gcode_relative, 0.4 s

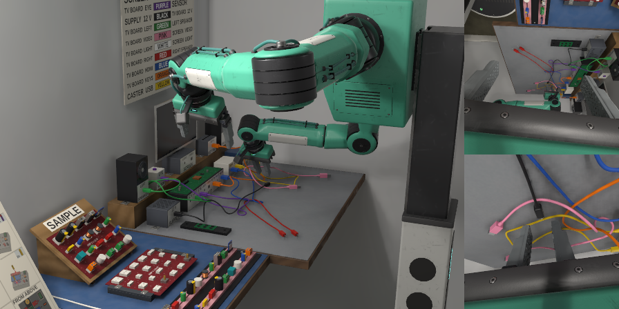R 482 -445 63, -10 -49 -86, 99 -17 -1, 27. L 376 306 389, 3 -51 -86, 99 -10 10, 110. Base. Camera -226 1705 803, 34 -89 -29, -93 -36 1

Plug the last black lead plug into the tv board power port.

T1 G91 G1 X-2.4 Y-7.9 Z-14.6 A0.1 B-0.4 C-0.1 S26.7
T2 G91 G1 X0.0 Y0.3 Z-0.1
